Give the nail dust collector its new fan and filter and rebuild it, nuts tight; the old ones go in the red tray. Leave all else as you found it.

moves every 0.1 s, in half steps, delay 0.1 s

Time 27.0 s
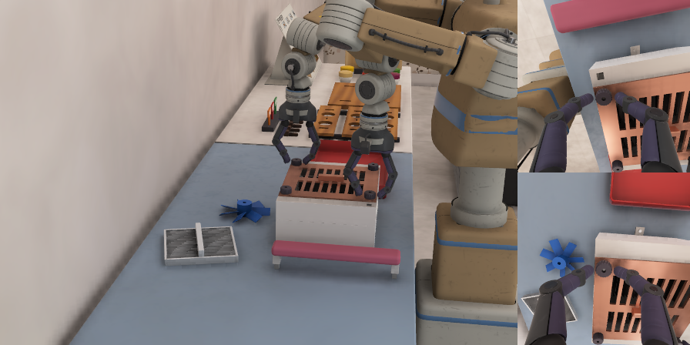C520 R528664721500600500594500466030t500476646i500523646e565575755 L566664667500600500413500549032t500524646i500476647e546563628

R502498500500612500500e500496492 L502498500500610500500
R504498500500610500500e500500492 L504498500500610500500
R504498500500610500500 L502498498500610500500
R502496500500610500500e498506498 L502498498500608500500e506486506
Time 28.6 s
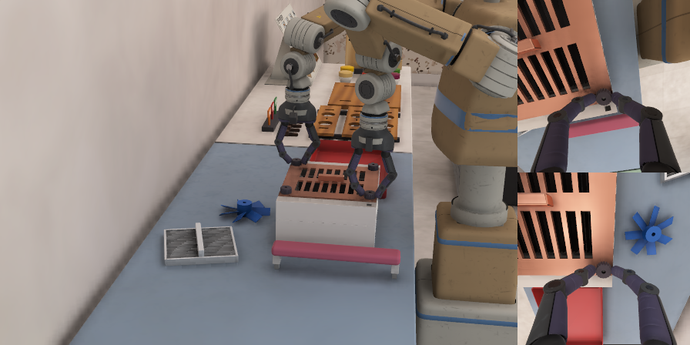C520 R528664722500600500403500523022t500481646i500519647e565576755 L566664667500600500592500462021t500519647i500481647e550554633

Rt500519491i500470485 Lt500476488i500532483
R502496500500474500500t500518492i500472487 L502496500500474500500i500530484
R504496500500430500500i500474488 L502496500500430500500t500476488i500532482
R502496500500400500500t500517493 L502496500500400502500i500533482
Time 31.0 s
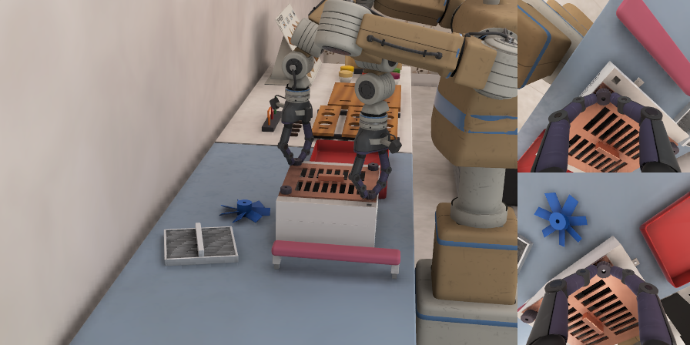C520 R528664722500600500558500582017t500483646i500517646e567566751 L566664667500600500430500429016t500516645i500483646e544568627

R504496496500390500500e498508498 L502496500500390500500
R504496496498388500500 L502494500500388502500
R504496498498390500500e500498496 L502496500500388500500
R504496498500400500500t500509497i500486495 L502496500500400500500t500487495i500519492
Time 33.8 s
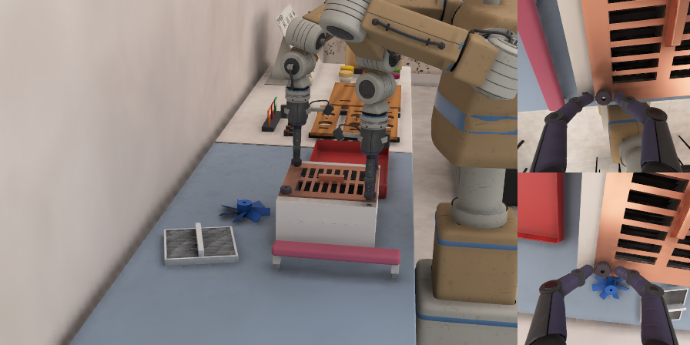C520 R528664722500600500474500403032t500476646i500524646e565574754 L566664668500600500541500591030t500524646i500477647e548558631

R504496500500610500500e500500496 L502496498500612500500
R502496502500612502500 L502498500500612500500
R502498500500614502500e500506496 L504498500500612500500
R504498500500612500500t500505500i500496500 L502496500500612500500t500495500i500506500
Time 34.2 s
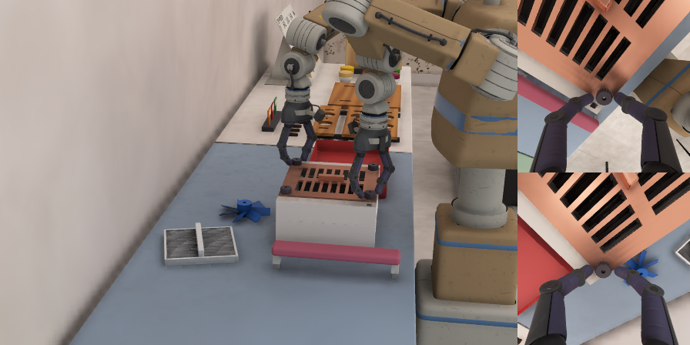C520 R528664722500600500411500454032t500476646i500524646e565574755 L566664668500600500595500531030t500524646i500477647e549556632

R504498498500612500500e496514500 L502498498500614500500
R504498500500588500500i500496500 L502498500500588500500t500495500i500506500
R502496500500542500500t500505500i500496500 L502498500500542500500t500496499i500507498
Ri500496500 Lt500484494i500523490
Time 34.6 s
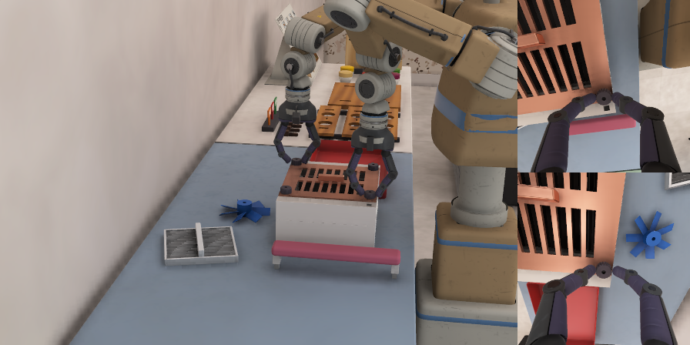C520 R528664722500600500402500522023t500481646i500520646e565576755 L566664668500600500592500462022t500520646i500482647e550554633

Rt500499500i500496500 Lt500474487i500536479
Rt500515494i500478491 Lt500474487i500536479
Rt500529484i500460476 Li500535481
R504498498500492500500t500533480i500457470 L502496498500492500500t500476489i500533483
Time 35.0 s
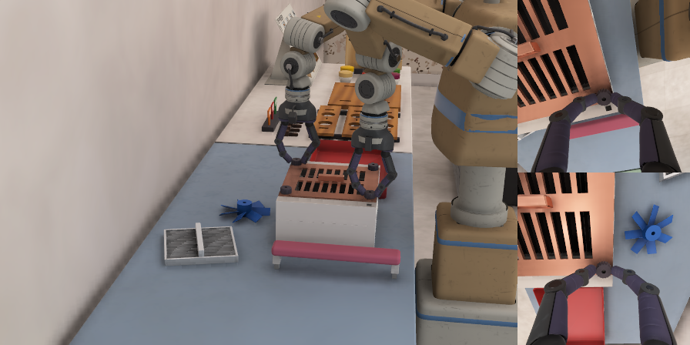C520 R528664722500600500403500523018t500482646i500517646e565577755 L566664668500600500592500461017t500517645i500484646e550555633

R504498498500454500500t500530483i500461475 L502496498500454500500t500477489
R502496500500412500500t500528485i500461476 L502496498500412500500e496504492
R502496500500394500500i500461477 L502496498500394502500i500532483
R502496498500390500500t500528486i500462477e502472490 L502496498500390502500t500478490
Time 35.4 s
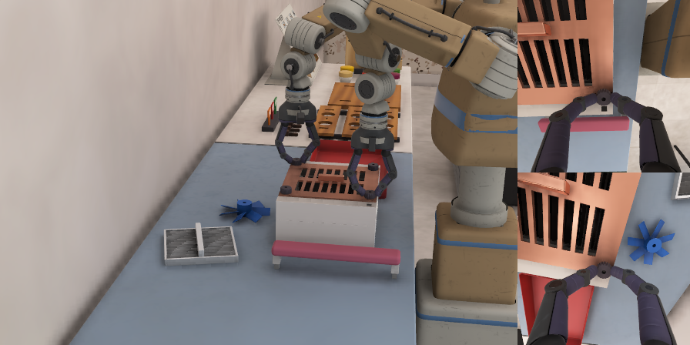C520 R528664722500600500402500479016t500484645i500516646e565574755 L566664668500600500600500504017t500517645i500484646e549556632

R502496498500388500500 L502496500500388500500i500531484
R502496498500386500500 L502496498500386500500
R502496498500388500500t500527486i500463478 L502496498500388500500
R500496498500390500500i500464479 L502496500500390500500e494510494
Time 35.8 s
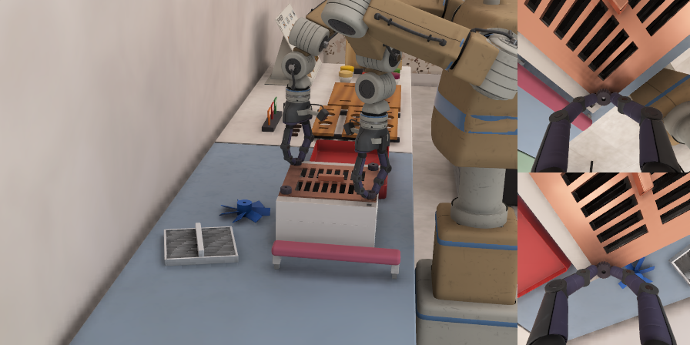C520 R528664722500600500450500413016t500483645i500516646e566569753 L566664668500600500564500577017t500517645i500483646e548559631

R500496498500388500500 L502496500500388500500
R502496498498390500500t500526487i500465480e500494492 L502496498500390500500
R502496496498390500500 L502496498500390500500
R502496496500390502500e500500498 L504496500500390502500
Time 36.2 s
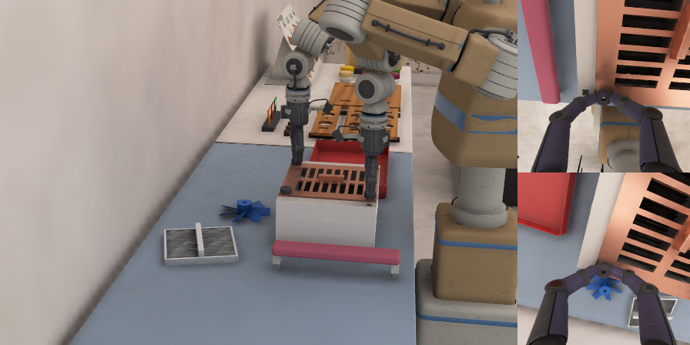C520 R528664722501600500531500405016t500483645i500516646e567565751 L566664668501600500486500599017t500517646i500483646e546561629

R502496496500388502500e498508498 L504496500500388502500t500480491i500530485
R502496496500388500500e498508498 L502496500500388500500
R502496496500390500500 L502496500500390500500
R502496496500388500500e500502494 L502496500500388500500e496508494
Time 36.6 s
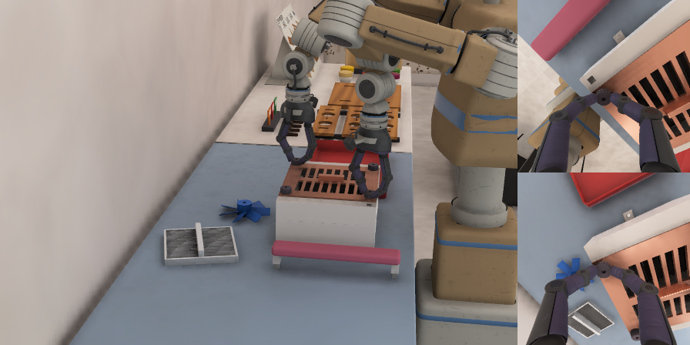C520 R528664722500600500591500460016t500483645i500516646e567565751 L566664667500600500417500555017t500517645i500483646e546564628

R502496496500390500500e498508498 L502496500502390500500
R502496496500390500500e498506496 L502496500500390500500
R502496496500388500500e498506494 L502496500500388500500
R504496496498388500500 L502496500500388502500
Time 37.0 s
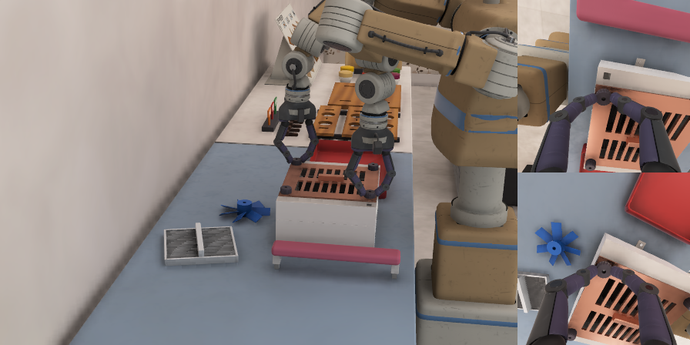C520 R528664722500600501591500541016t500484645i500517646e567566751 L566664667501600500403500476017t500517645i500483646e545566627

R504496496498388500500e500500498 L502496500500388500500
R504496496500388500500e498508498 L502496500500390500500
R504496496500390500500e498506496 L502498500500390500500
R504496498500390500500e498506496 L502496500500388500500
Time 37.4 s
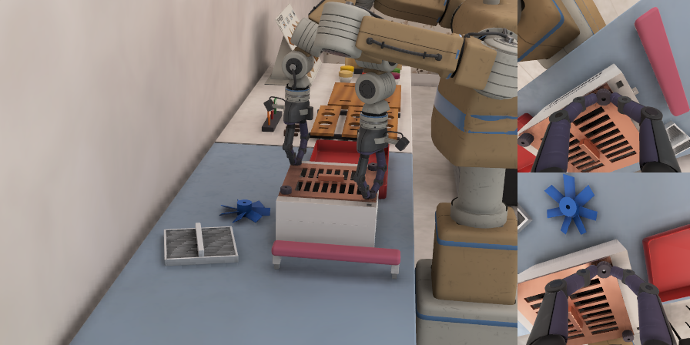C520 R528663722500600500531500595016t500484645i500517646e567566751 L566664667500600500453500412017t500517646i500483646e544568627

R504496498500388500500e500502500 L502496500500388500500
R504496498500392500500t500519492i500472487e500500496 L500498500500392500500t500485494i500523490
R504496498500412500500t500507498i500490497 L500496500500410500500t500495498i500508497
R504496498500442500500t500499500i500501500 L502496500500440500500t500501500i500499500
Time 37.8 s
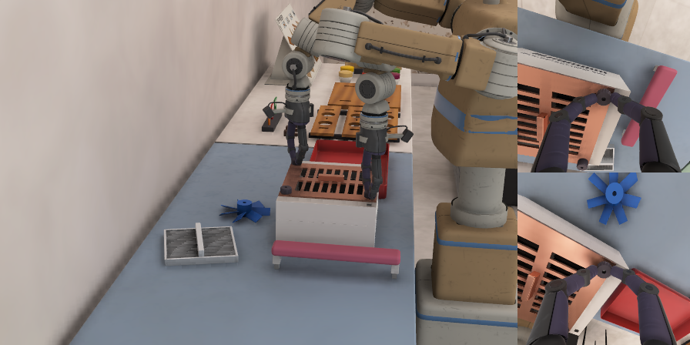C520 R528663722500600500453500588017t500484645i500517646e567565751 L566664668500600500532500405017t500517646i500483646e544571626

R504498498500490500500t500497500i500503500 L502498498500490502500t500503500i500497500
R502498500500538500500t500495500i500503500 L502498498500538502500t500504500i500495500
R502498500498576500500 L502498500500576500500t500505500i500494500e502486500
R504498500498598500500 L502498500500600500500t500503500
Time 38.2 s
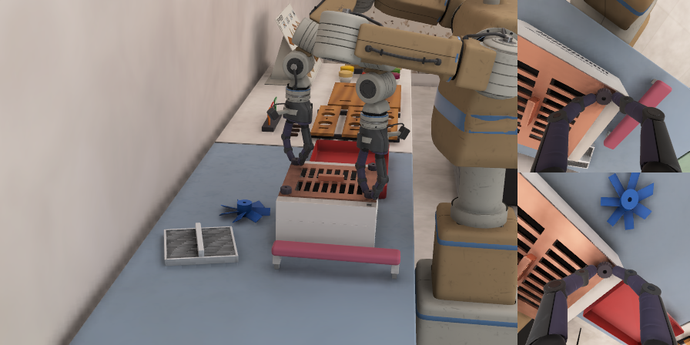C520 R528663721500600500457500590025t500480646i500521647e567566752 L566664668500600500527500404025t500521646i500480646e544570626

R504498502500608500500i500501499 L502496500500608500500i500498500
R504498500502610500500 L504498498498610500500
R502498500500610500500t500499500i500501500 L502498500500610500500
R502496500500610500500 L502498500500610500500e504488504
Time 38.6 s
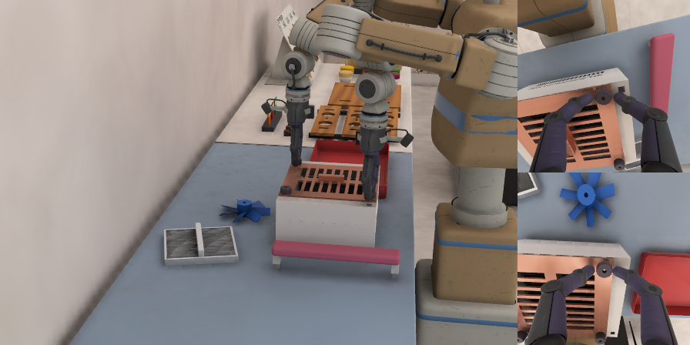C520 R528663721500600500536500593027t500478646i500522646e566571754 L566664667500600500449500414031t500524646i500476647e544568627

R504498500500612500500t500498500i500501501 L502496500500612500500
R504498500500610500500e498512498 L504496500500612500500
R504498500500612500500i500501500e500498494 L502498500500612500500
R502498500502610500500 L502498500500608500500
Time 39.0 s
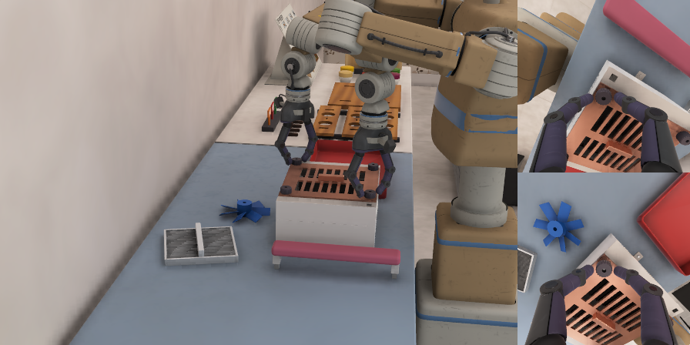C520 R528663722500600500594500535030t500476646i500523647e566573755 L566663668500600500402500482031t500524646i500476647e545565628

R504496498500610500500e500506492 L502498498500610500500
R502496498500610500500e498498496 L502496498500612500500
R502498500500612500500e498498496 L502498500502612500500
R504498500500610500500 L502498500502610500500
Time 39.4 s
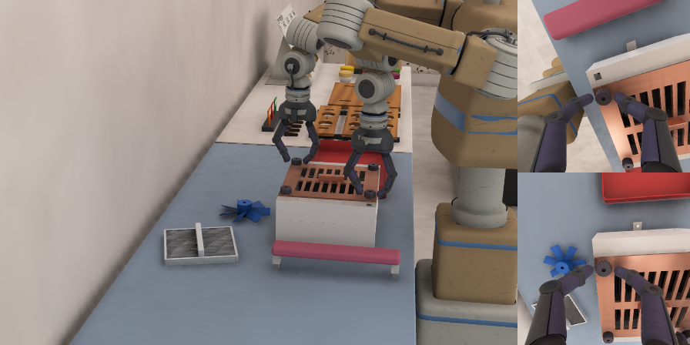C520 R528663721500600500589500455031t500476646i500524646e565574755 L566663668500600500420501560031t500524646i500476647e546563629

R504498500500612500500e500502496 L504498500500612502500
R504498500500612500500e500496496 L502498498500612502500e508486506
R504496500500612500500e500498494 L502496498500612500500
R502496500500610500500e498502498 L502496500500608500500
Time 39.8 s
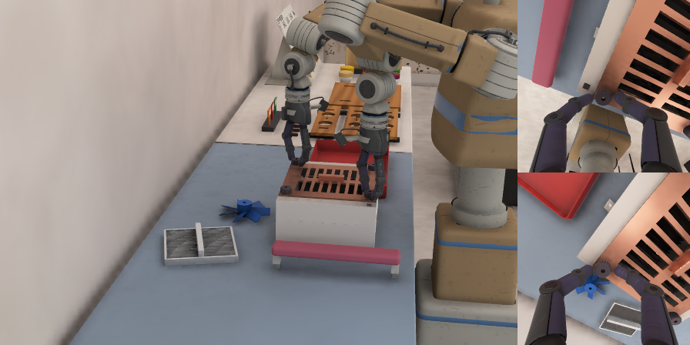C520 R528663722500600500526500403031t500476646i500524646e565573755 L566663667500600500491500600031t500524646i500476647e547560630

R502496500500612500500e498504498 L502498500500612500500
R502496500500610500500e500500494 L502498500500612500500
R504498500500612500500e500502496 L502498500500612500500
R504498500500612500500e500502496 L502498498500610500500
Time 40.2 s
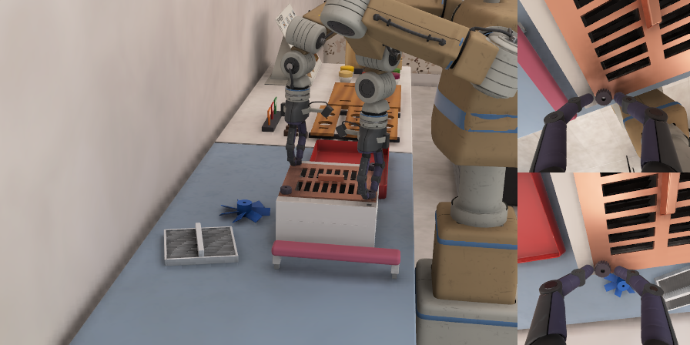C520 R528664722500600500445500416031t500476646i500524646e565574755 L566664668500600500568500573031t500524646i500476647e549557631

R502496500500612500500e498500498 L502496498500612500500
R504498500500612500500t500504500i500495500 L504498500500612500500t500495500i500505500
R502498500500612502500 L502498500500612500500
R504500500500602500500t500504500e498518502 L502498500500604500500t500495500i500505500
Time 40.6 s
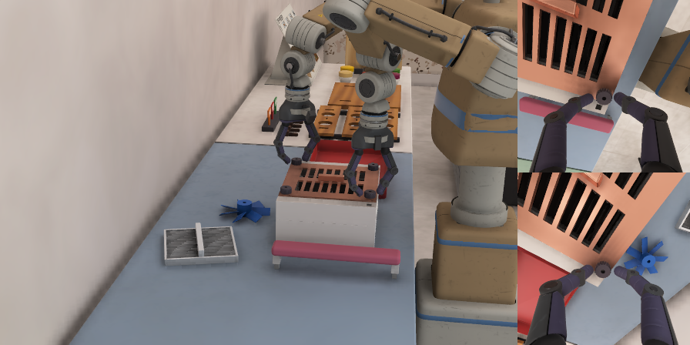C520 R528663722500600500401500484028t500478646i500522646e565576755 L566664668500600500600500499027t500521646i500478647e550555633

R504496500500566500500t500504500i500495500 L502496500500566500500t500496500i500505500
R502496500500524500500t500502500i500499500 L502498498500524500500t500495498i500506498
R502496498500504500500t500515494i500476490 Lt500483493i500524489
Rt500529484i500458473 Lt500473486i500537478
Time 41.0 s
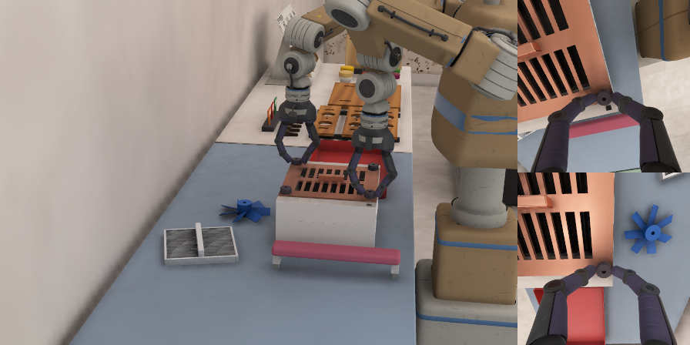C520 R528663722500600500403500524021t500481646i500519647e565577755 L566663668500600500592500460020t500519646i500482647e550554633

Rt500526486i500462477 Li500537478
R504496500500492500500t500525488i500464480 L502496498500492500500t500471484i500538476
R504496502500454500500t500526486i500462477 L502496498500454500500t500472485i500538477
R504496502500412500500t500526487 L502496498500412500500
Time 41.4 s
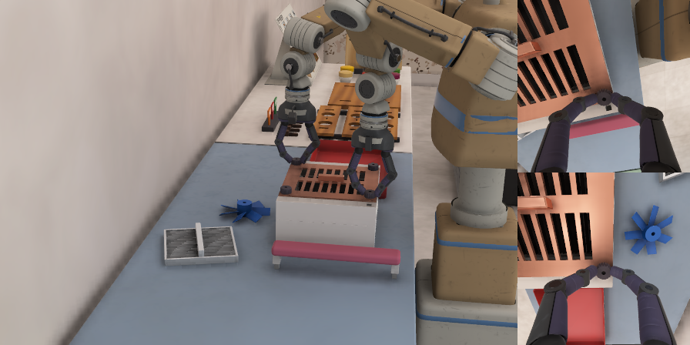C520 R528664721500600500402500518016t500483645i500516646e565576755 L566664668500600500594500466017t500517645i500484645e550555632

R504496502502392502500t500529485i500459474 L502496500500392500500t500472485i500539476e494506494
R502496502500388502500t500530483i500457471 L502496500500388500500i500539475
R502496502500388500500 L502496498500390500500t500472484
R500494502500388500500i500457472e503474484 L502496498500390500500
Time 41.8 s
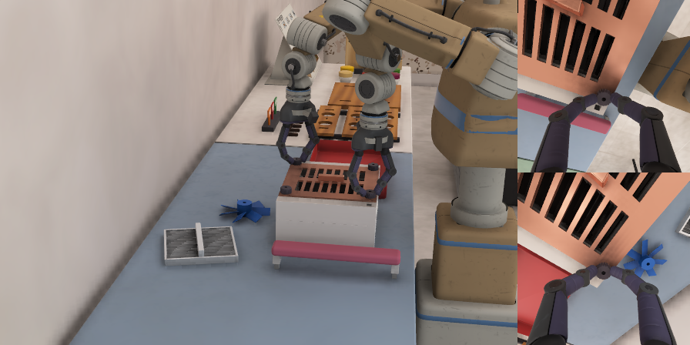C520 R528664721500600500418500443016t500483645i500516645e566572755 L566664668500600500590500543017t500517645i500484645e549557631

R500496500500386500500 L502496500500388500500
R500496500500388502500 L502496500500390500500t500471484i500541474
R498494500500388502500t500530484i500458473 L502496500500390500500t500470483i500542472e496510496
R498494498500386500500 L502496500500388500500
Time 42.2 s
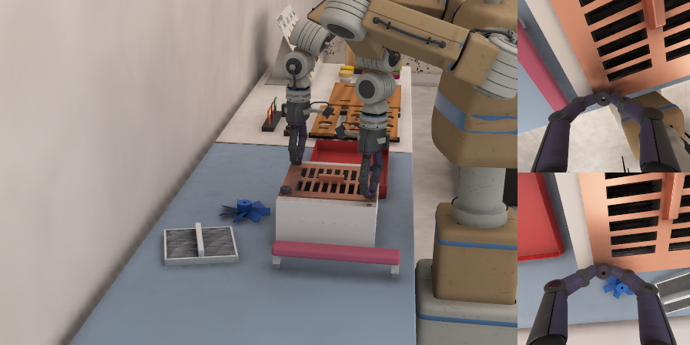C520 R528664722500600500488500401016t500483645i500516645e567567752 L566664668500600500528500596016t500517645i500484645e547560630

R498496498500388502500e500496490 L502494500500388500500
R498496496500388502500t500529484i500459474e500502498 L502494500500388500500
R498494496500388502500e498506496 L502496500500390500500
R498494496500386500500 L502496500500388502500
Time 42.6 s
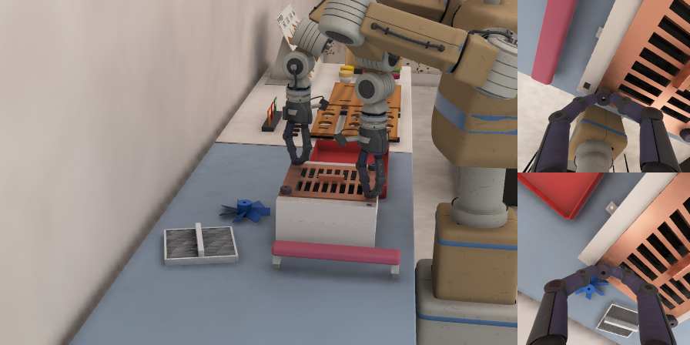C520 R528664722500600500566500425016t500483645i500516645e567566752 L566664667500600500447500585016t500516645i500484645e546562629

R500496494500388500500e500500496 L502496500500390502500
R500496494498388502500e498508500 L502496500500390500500
R500496494498386500500e498508498 L502494500500388500500
R502494492500384500500 L502494500502386500500
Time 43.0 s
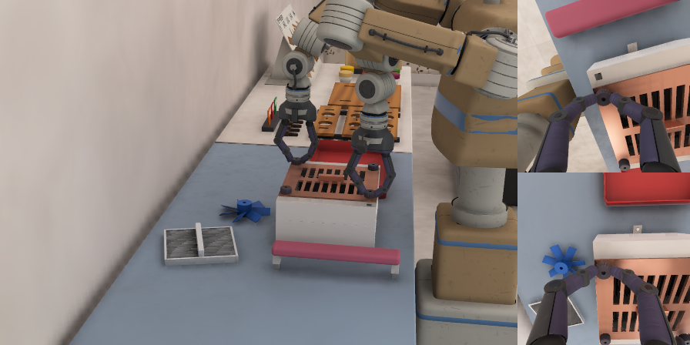C520 R528664723500600500600500497016t500483645i500516646e567566752 L566664667500600499402500518016t500516645i500484645e545565628

R502496492500384500500e500500494 L502496500502386500500e498506496
R504496492498388500500e498508500 L502496500500390500500
R504496494498388500500e500502500 L502494500500390502500
R506496494500386500500e500502498 L502494500500388502500
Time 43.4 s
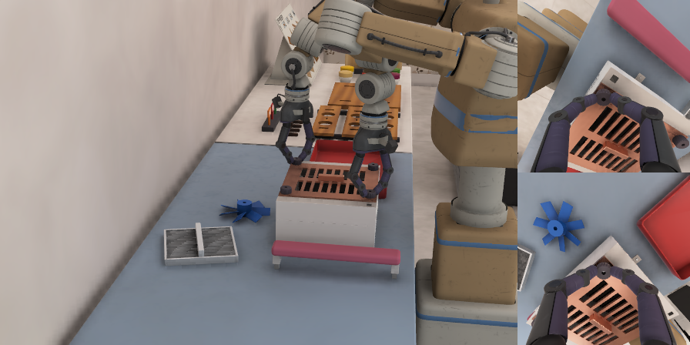C520 R527663722500600500568500573016t500483645i500516646e567565751 L566664667500600500421500438016t500517645i500484645e545567627

R506496494500388500500t500528485i500460474e498506494 L502496500500388500500
R506496494498386500500e500500498 L502496500500388500500
R506496496498388500500e500500500 L502494500500390500500
R508496496500390500500t500521490i500468483 L502496500500392500500t500477489i500533482
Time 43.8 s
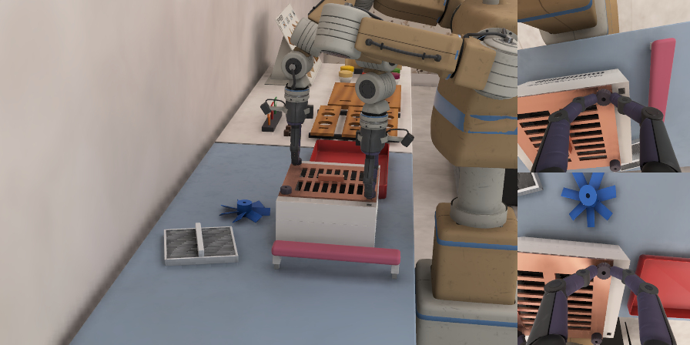C520 R527663722500600500491500600016t500484645i500516646e567565752 L566664667500600500493500400016t500517645i500484645e544569627

R508496498500412500500t500508497i500488496 L500496500500414500500t500492497i500513496
R506496498500438498500t500499500i500501500 L500494500500440500500t500501500i500499500
R506496500500486498500t500497500i500502500 L502496500500490502500t500503500i500497500
R504496500500536500500t500496500i500503500 L502498498500538502500t500503500i500496500
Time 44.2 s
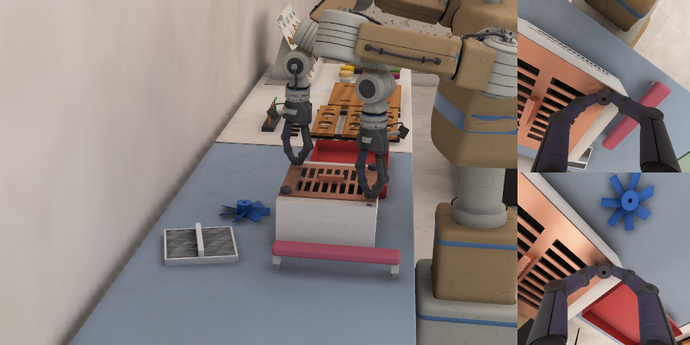C520 R528663721500600500440500580020t500482645i500519647e567563750 L566663668500600500546500411020t500519645i500482646e544570626

R504498500500576500500i500501499 L502498500500578500500
R502498500500598500500t500499500 L502498500498600500500
R504498500500608500500 L502498498500608500500t500501500i500498500e504484502
R504498500500612500500 L502496500500612500500t500502500i500498500
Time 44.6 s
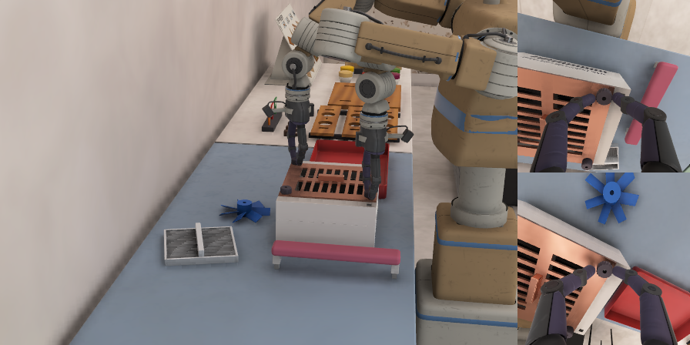C520 R528663722500600500495500600025t500479645i500521646e566567752 L566663668500600500487500401025t500521645i500479646e544568627

R504498500500610500500 L502496500500610500500
R502498500500608500500 L502498500500610500500i500498501
R502496500502612500500 L502498498500612500500t500501501
R502498500502612500500t500499500i500502500 L504498498500612500500e504486502
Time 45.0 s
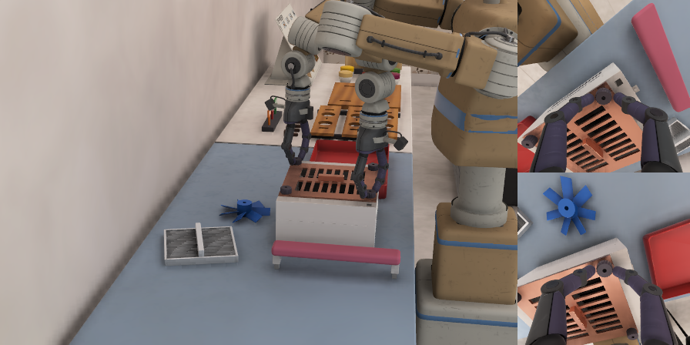C520 R528663722500600500571500571025t500479645i500521646e566572754 L566663668500600500418500443029t500523645i500477646e545566627

R504498500500610500500e498514500 L504498500500612500500
R504496500500610500500t500498501i500502501e500500496 L504496500500610500500
R504498500500612500500t500498501e500496496 L502498500500612500500
R504498498500610500500t500498501e500498492 L502498500500610500500
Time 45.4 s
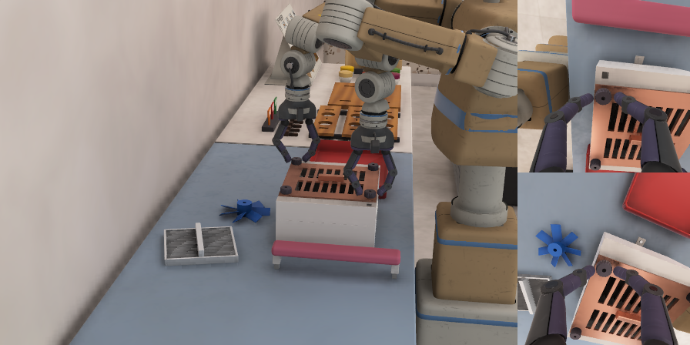C520 R528663722500600500600500495028t500478645i500523646e566574755 L566663668501600500403501523031t500524646i500476647e546563628

R502496500500612500500 L500496500502612502500
R502498500500610500500t500499500e498508498 L502498498502610500500
R504498500500610500500e500498494 L502498498500610500500
R504496498502610500500e498498494 L504498500500612500500
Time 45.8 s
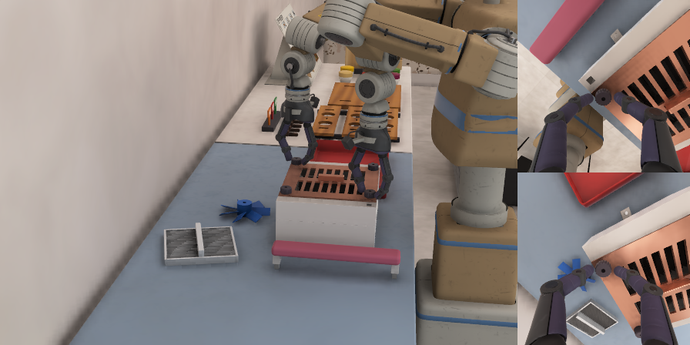C520 R528663722500600500563500422030t500477646i500523647e565573755 L566663667500600500451500587031t500524646i500476647e547561629

R504496498500612500500e500500492 L504498500500612502500
R502496500500610500500 L502496500500610502500
R504498502500610500500e500504496 L502496498500610500500
R504498500500612500500e500496494 L502496500500610500500
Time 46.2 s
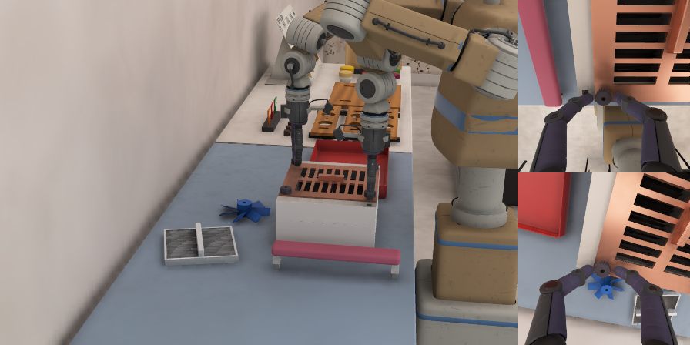C520 R528663721500600500485500401030t500476646i500523647e566574755 L566663668500600500533500594031t500524646i500476647e548559630

R504498498500612500500e500496494 L502498500500612500500
R502496500500612502500 L502498500500612500500
R502496500500610500500e498508500 L502498498500610500500e504488504
R504498500500612500500t500504500i500495500e498502498 L502498498500612500500t500494500i500506500
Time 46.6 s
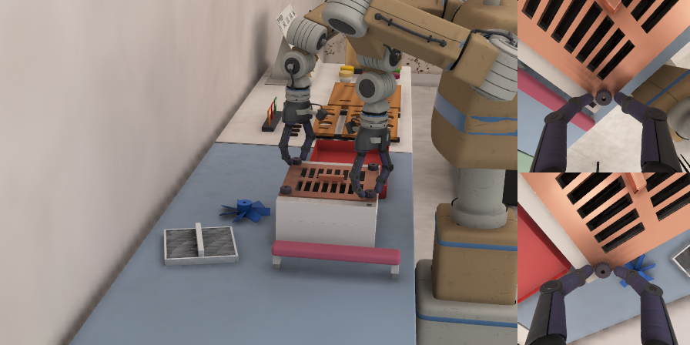C520 R528663722500600500416500445030t500476646i500523647e565574755 L566663668500600500592500539031t500524646i500476647e549556632

R504498500500612500500 L502498500500612500500
R504498500500602500500t500504500i500495500e498512502 L502498500500600500500t500494500i500506500
R502498500500566500500t500504500i500495500 L502496500500566500500t500496498i500506498
R502498500500522500500t500503499i500494498 L502498498500524500500t500487494i500518492
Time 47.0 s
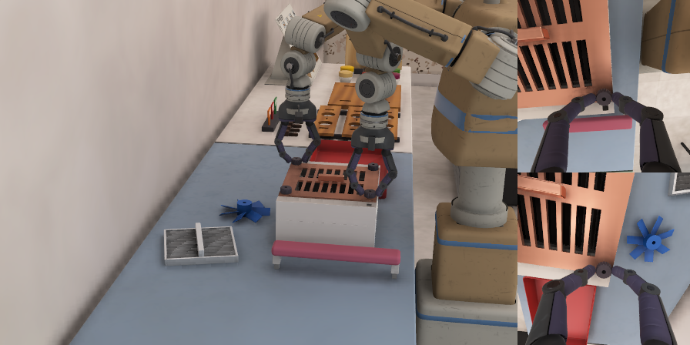C520 R528663722500600500402500520022t500480646i500519647e565575755 L566663668500600500593500464021t500519647i500481647e550554633

Rt500515494i500477490 Lt500479490i500529485
Rt500526486i500461477 Lt500477489i500531483
R504496498500492500500t500529484i500459473 L502496500500492500500t500473486i500538477
R504496498500454502500t500529485i500459474 L502496500500452500500t500472485
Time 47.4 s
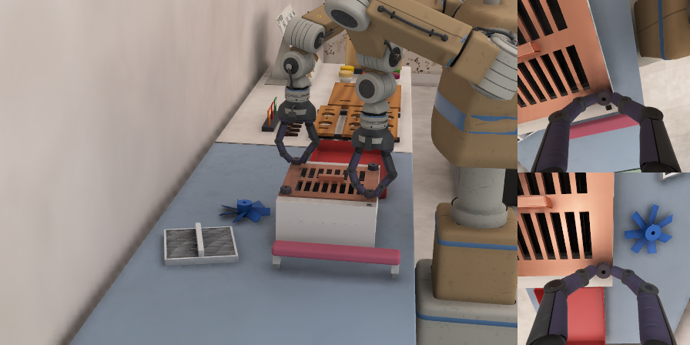C520 R528663722500600500403500523017t500483645i500516646e565575755 L566664668500600500592500460017t500517645i500484645e550554633

R504496498500412502500 L502496500500412500500t500472485i500539476
R504494500500394500500i500459474 L502496500500394500500i500538477e494508494
R502494500500388500500 L502496500500390500500
R502496500500388500500 L502496500500388500500
